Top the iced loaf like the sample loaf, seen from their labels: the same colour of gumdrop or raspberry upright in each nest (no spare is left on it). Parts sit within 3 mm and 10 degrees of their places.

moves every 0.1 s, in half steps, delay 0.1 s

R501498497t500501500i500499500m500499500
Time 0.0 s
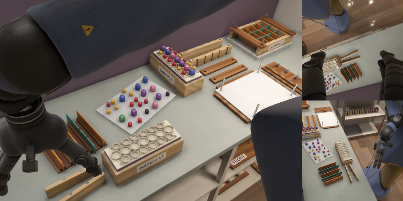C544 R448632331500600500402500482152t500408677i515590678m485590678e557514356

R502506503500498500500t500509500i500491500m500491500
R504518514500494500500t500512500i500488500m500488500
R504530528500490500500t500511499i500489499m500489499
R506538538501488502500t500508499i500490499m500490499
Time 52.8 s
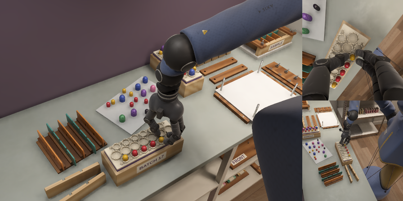C544 R513688406500600500587500451017t500479677i515518678m485520679e610550410

Ri500501500
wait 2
R499482498
R498466504500498500500
R493456525500492500500
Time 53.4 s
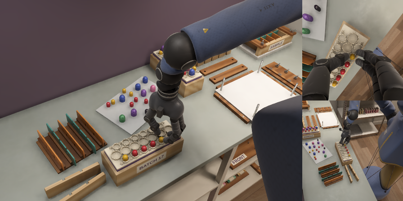C544 R513685406500600500588500452018t500479677i515519678m485519678e611549409

R486456552500484500500e499480487
R477470585500472500500e484488493
R472486608500464500500e470500501
R472498620502458499500
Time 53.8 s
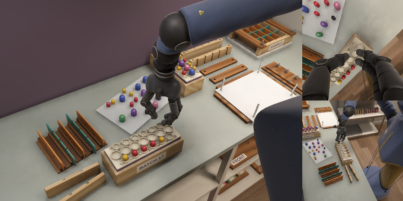C544 R509678420500600499594500467018t500479677i515519678m485519678e610545406

R473500622503454501500
R473508622503452501500
R473520617503454501500e435520512
R474532607503458501500e437532518
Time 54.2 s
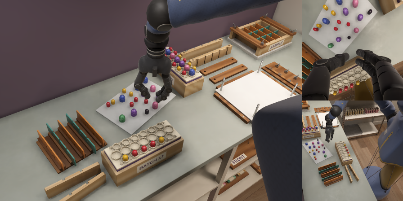C544 R503680448500600499600500501018t500479677i515519678m485519678e600547408

R477542596503462501500e454558536
R481550580503468501500e469572546
R487554561503476501500e479574544
R491550537504484500500e485562534
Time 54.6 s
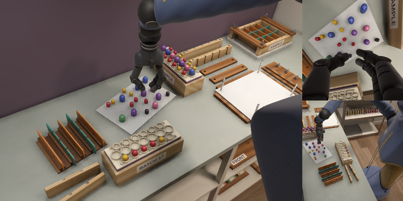C544 R499688467500600498597500525018t500479677i515519678m485519678e589558414

R492542518503492501500e487544521
R494530506
R497520499
hold
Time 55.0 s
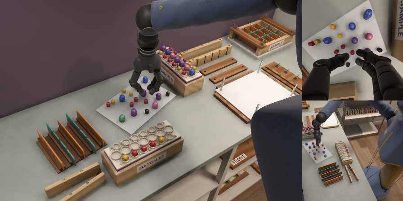C544 R498697473500600499594500533018t500479677i515519678m485519678e587567419

hold
R499498498
hold
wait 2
R498510497
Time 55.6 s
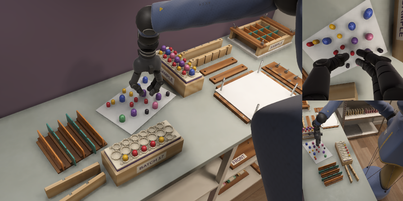C544 R498699473500600499595500533018t500479677i515519678m485519678e587568420

R498522497
R497530499
R497530499
R498526497
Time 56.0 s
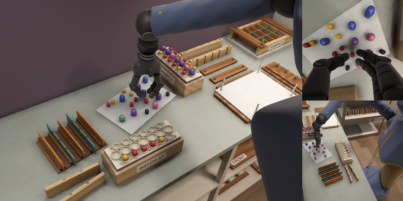C544 R498703473500600499595500533018t500479677i515519678m485519678e586570421

R500520496e502530515
R501512497e507532517
R499508498e506530515
Re501520509
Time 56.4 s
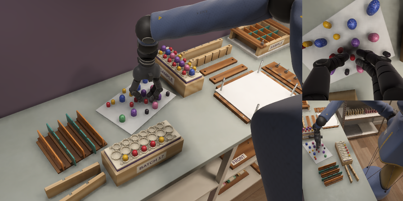C544 R498708473500600499595501533018t500479677i515519678m485519678e587575424

hold
hold
R498498497
hold
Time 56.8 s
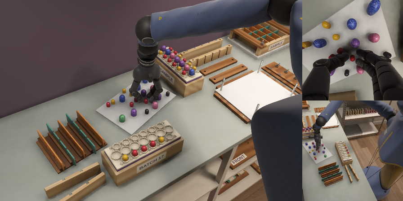C544 R498709473500600500595501533018t500479677i515519678m485519678e588577424

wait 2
Rt500506500i500495500m500495500
R498496497
Rt500506500i500495500m500495500
Rt500501500i500495500m500499500
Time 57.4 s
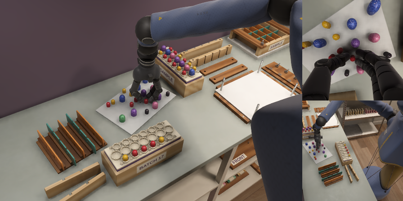C544 R498709473500600499595501533011t500483677i515516678m485517678e588577424

Rt500500499i500495500m500500499
Ri500495500
Ri500494499
Rt500504499i500499499m500497499
